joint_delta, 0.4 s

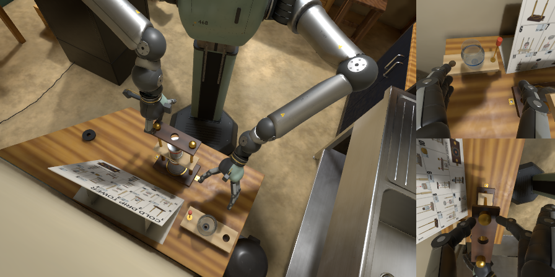R joints 128 28 -124 110 -65 26 -2, 506 -153 334, 1 0 -100, -98 18 -1, 36, tips 0 -27 145, 23 99 132, 0 26 146, -23 103 129. L joints 99 33 -129 101 -20 -22 -151, 658 91 172, 57 -32 -75, -50 -87 0, 124, tips 0 72 145, 23 -70 147, 0 -69 147, -23 -70 147. Torso joints 793. Base. Camera 900 13 1039, -46 2 -89, -13 99 9

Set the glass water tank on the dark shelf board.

R535495503541487475457501t500500500i500504496m500500500r500499501 L433512476429662515383472t500486500i500517500m500515500r500512500
